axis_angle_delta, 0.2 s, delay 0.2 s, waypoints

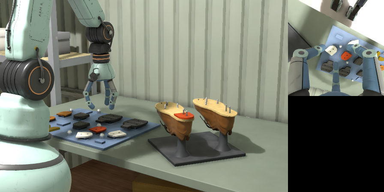R 288 3 931, 1 -1 -100, 9 100 -1, 62, tips 0 -39 146, 34 20 147, -34 19 147. Base. Camera -780 -982 1295, 78 59 -23, 60 -80 -1

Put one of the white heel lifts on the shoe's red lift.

position: -0.4 4.2 -2.0; rotation: 0.24 0.03 -0.97 4.1; gripper: 6.1; thumb: 0.0 0.0 0.0; index: 0.0 0.0 0.0; middle: 0.0 0.0 0.0
base: 0.0 0.0 0.0
